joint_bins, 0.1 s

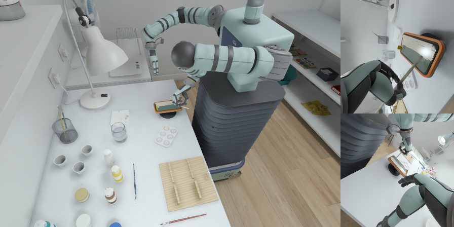R joints 40 73 -40 109 127 -74 -38, 415 -248 126, 0 0 -100, -1 100 0, 81, tips 13 -16 101, 18 94 102, 3 95 103. L joints 107 11 -114 119 110 -125 167, 334 69 98, 0 59 -81, -100 1 0, 0, tips 16 -30 90, 16 -44 91, 5 -38 54. Torso joints 228. Base. Camera 547 694 756, -17 -66 -73, -98 21 4

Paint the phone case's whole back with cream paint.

128 129 128 129 128 128 128 255 128 128 128 128 128 128 128 128 128 123 136 132 119 119 129 110 0 128 128 128 128 128 128 128 128 128 128 128 128 128
